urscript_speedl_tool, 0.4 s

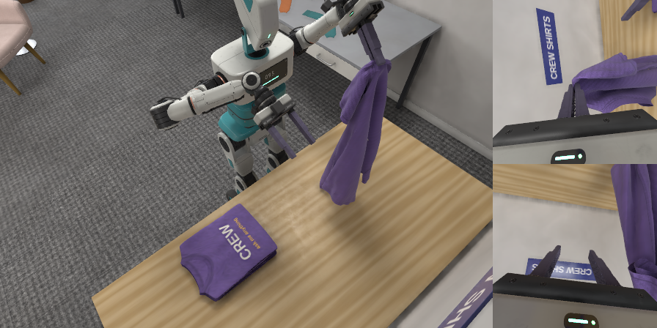R 107 787 606, 56 46 -68, 78 -3 62, 71. L 319 580 733, 30 52 -80, -35 84 41, 3. Base. Camera 2097, -7 82 57, 100 8 0

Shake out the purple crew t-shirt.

speedl(in_tool([0.077, 0.040, 0.025, -0.04, 0.01, 0.03]), a=5) # right
rq_move(114) # right
speedl(in_tool([0.002, -0.022, 0.030, 0.07, 0.01, -0.60]), a=5) # left
rq_move(253) # left
set_base([0.000, 0.000, 0.000])
